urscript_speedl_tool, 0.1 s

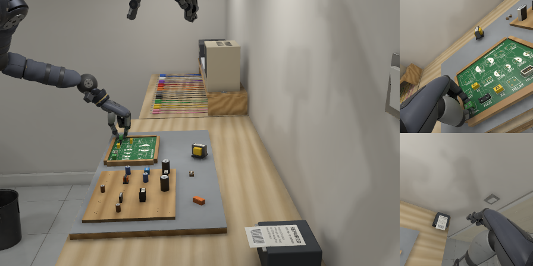R -72 57 814, 0 100 0, 96 0 -27, 96, tips 15 -12 123, 21 106 124, 4 106 125, -13 107 122, -28 104 102. L -299 536 1485, 2 100 -1, -100 2 -7, 2, tips 15 -34 125, 16 -57 126, 6 -44 67, -10 -41 59, -22 -40 53. Camera 585, -1 34 94, 100 2 0

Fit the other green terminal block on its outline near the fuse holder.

speedl(in_tool([0.000, 0.000, 0.000, 0.00, 0.00, 0.00]), a=5) # right
rq_move(0) # right
set_thumb([0.000, 0.000, 0.000]) # right
set_index([0.000, 0.000, 0.000]) # right
set_middle([0.000, 0.000, 0.000]) # right
set_ring([0.000, 0.000, 0.000]) # right
set_little([0.000, 0.000, 0.000]) # right
speedl(in_tool([0.000, 0.000, 0.000, 0.00, 0.00, 0.00]), a=5) # left
rq_move(254) # left
set_thumb([0.000, 0.023, 0.010]) # left
set_index([0.000, -0.018, 0.003]) # left
set_middle([0.000, 0.000, 0.000]) # left
set_ring([0.000, 0.000, 0.000]) # left
set_little([0.000, 0.000, 0.000]) # left
